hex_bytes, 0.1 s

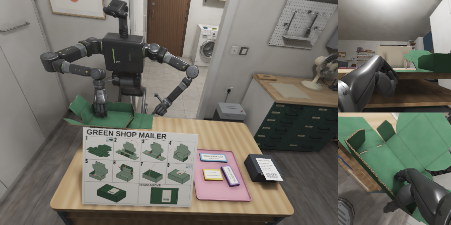R -341 678 864, -4 99 14, 26 15 -95, 94, tips 15 -8 124, 21 100 125, 4 101 125, -12 101 121, -28 100 105. L -38 715 893, -58 32 -75, -28 79 55, 0, tips 21 -44 81, 18 -46 124, 6 -44 74, -10 -40 67, -22 -38 59. Base. Camera 1564, 6 61 79, 99 -10 0

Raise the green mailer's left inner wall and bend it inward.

7FF8078028008008002F5800800800800800800800800800800800800800800800812798817800800800FFF800800800800800800800800800800800800800800800800800800
